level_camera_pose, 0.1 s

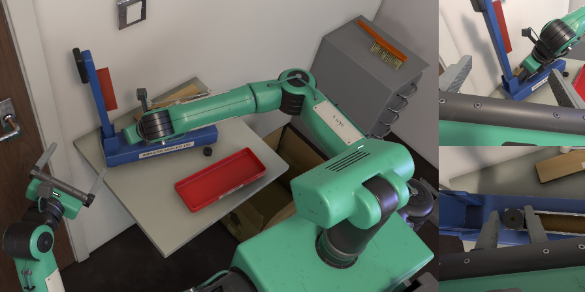R -104 1122 851, -33 81 48, 83 0 56, 36. L -201 923 606, 28 7 96, 91 30 -28, 110. Base. Camera 1216, 10 80 59, 99 -12 0
R474780463467581548583500556036 L450731402528507596591530472110 B500500500

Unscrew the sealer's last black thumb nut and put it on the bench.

R474780463483581556595499530036 L450731402528507596591531472110
